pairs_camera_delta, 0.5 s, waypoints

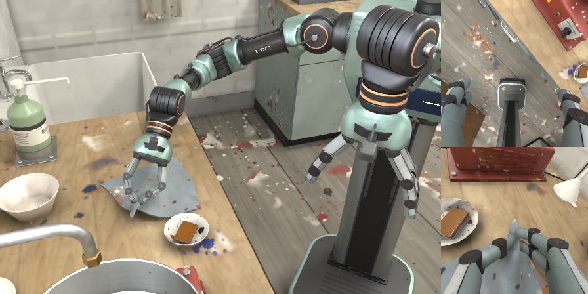R -184 115 969, -25 95 -21, -95 -28 -14, 0, tips 0 -7 143, 12 9 146, -12 10 146. L 211 63 645, 0 82 58, -89 -26 38, 126, tips 0 75 145, 12 -74 147, -12 -74 147. Camera 716, 0 -82 -57

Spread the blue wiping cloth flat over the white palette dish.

R: position x=+65 y=+24 z=-49 rotation rx=-0.2 ry=-13.8 rz=-12.3 thumb thumb_x=+0 thumb_y=+2 thumb_z=-1 index index_x=+0 index_y=-3 index_z=-2 middle middle_x=+0 middle_y=-5 middle_z=-2 | L: position x=+0 y=+0 z=+0
